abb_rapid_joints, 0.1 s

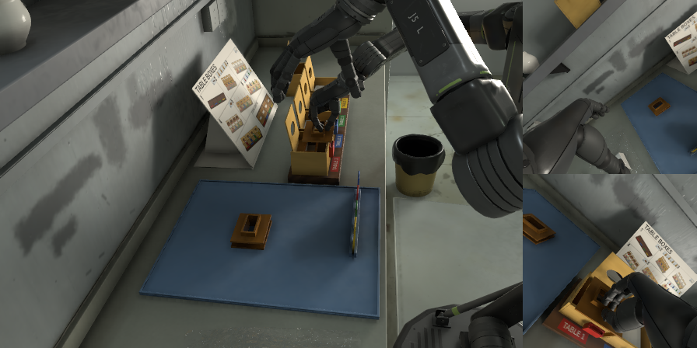R joints 69 50 -77 116 40 -77 65, 489 -187 145, 5 -4 -100, 100 3 5, 1, tips 15 38 124, 24 53 125, 6 54 125, -10 43 56, -22 42 51. L joints 109 58 -62 104 84 -104 43, 433 291 473, 0 0 -100, -100 0 0, 96, tips 15 12 123, 21 -106 124, 4 -106 125, -13 -107 122, -28 -104 102. Torso joints 355. Base. Camera 332 990 793, 24 -80 -56, -97 -23 -9
T_ROB_R: MoveAbsJ [69.0,49.9,-76.7,115.8,39.7,-76.5,64.9], vmax, fine, tool0;
T_ROB_R: g_MoveTo 0.6;
T_ROB_R: Set_thumb [14.9,37.9,123.7];
T_ROB_R: Set_index [24.1,53.3,124.9];
T_ROB_R: Set_middle [5.5,53.5,124.9];
T_ROB_R: Set_ring [-10.5,42.6,55.9];
T_ROB_R: Set_little [-21.9,41.5,51.1];
T_ROB_L: MoveAbsJ [109.3,58.0,-62.3,104.1,83.6,-104.0,43.0], vmax, fine, tool0;
T_ROB_L: g_MoveTo 96.0;
T_ROB_L: Set_thumb [15.0,12.0,123.1];
T_ROB_L: Set_index [21.1,-105.7,124.2];
T_ROB_L: Set_middle [4.0,-106.2,125.3];
T_ROB_L: Set_ring [-12.5,-106.9,121.5];
T_ROB_L: Set_little [-28.1,-104.4,102.2];
Set_torso [355.2];
Set_base [0.0,0.0,0.0];

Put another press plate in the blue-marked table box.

T_ROB_R: MoveAbsJ [68.7,57.0,-77.0,113.3,42.6,-68.9,58.9], vmax, fine, tool0;
T_ROB_R: g_MoveTo 0.0;
T_ROB_R: Set_thumb [16.0,49.2,119.9];
T_ROB_R: Set_index [22.7,47.9,122.7];
T_ROB_R: Set_middle [5.3,48.2,122.5];
T_ROB_R: Set_ring [-10.7,42.8,55.7];
T_ROB_R: Set_little [-21.5,41.5,51.0];
Set_base [0.1,0.1,0.0];
